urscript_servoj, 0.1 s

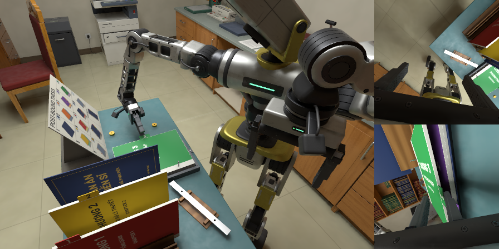R joints -6 97 -77 81 24 75 -73, 184 -455 85, 43 79 -44, -24 -37 -90, 30. L joints 129 35 -98 100 -56 99 -115, 383 128 433, 0 0 -100, 0 -100 0, 110. Torso joints 476. Base. Camera 707 123 755, -65 -41 -64, -54 84 1
servoj([-0.1010, 1.6938, -1.3360, 1.4098, 0.4130, 1.3098, -1.2693]) # right
rq_move(186) # right
servoj([2.2524, 0.6160, -1.7176, 1.7498, -0.9803, 1.7222, -2.0023]) # left
rq_move(0) # left
set_torso([0.476])
set_base([0.000, 0.000, 0.0000])

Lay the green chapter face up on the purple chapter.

servoj([0.0059, 1.7284, -1.2713, 1.3977, 0.2688, 1.4283, -1.0625]) # right
servoj([2.2536, 0.6144, -1.7168, 1.7449, -0.9789, 1.7252, -2.0046]) # left
set_torso([0.474])
set_base([0.000, 0.000, -0.0001])
